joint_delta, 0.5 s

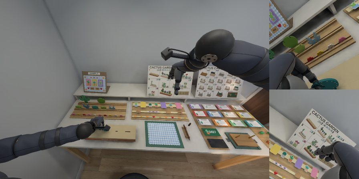R joints 100 46 -71 120 -107 98 -110, 487 -149 467, 0 0 -100, 100 0 0, 96, tips 15 -12 123, 21 106 124, 4 106 125, -13 107 122, -28 104 102. L joints 33 66 -72 128 11 -66 84, 418 257 108, 3 -2 -100, -99 -13 -3, 0, tips 15 -39 124, 17 -53 125, 6 -45 65, -10 -42 57, -22 -42 52. Torso joints 809. Base. Head 5 41. Camera 134 7 728, 75 6 -66, 8 -100 0

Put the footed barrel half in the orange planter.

L490493496488485508506500t501493498i501507498m500500500r500500500l500500500 B500500500 E501501
